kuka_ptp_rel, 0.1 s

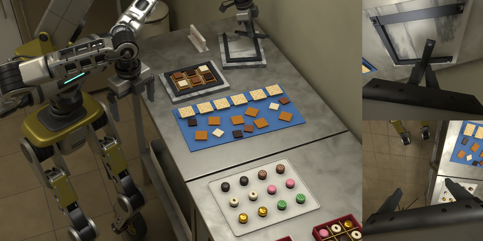R joints 136 4 -105 70 136 -98 63, 403 22 315, 0 0 -100, 0 100 0, 110. L joints 53 118 -79 65 121 -64 -25, 154 762 82, 23 13 -97, -52 85 -1, 15. Torso joints 396. Base. Camera 1371 -577 1329, -57 45 -69, 65 76 -4

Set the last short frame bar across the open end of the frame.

L: PTP_REL {A1 0.65, A2 1.23, A3 -1.92, A4 -0.26, A5 0.55, A6 0.63, A7 1.66}
L: GRIP(0.0)
